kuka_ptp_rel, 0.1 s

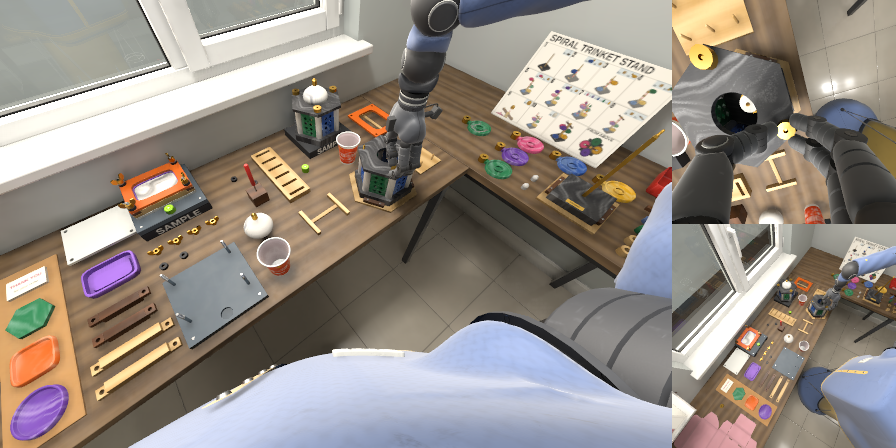R joints 123 49 -124 127 -71 12 -22, 608 -279 157, 0 0 -100, -99 -11 0, 13, tips 0 -19 176, 15 16 178, -15 17 178. Torso joints 605. Base. Camera 126 -21 648, 55 -10 -83, -19 -98 0

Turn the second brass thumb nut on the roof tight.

PTP_REL {A1 -0.26, A2 0.17, A3 0.39, A4 -0.13, A5 -0.31, A6 0.19, A7 10.03}
GRIP(0.3)
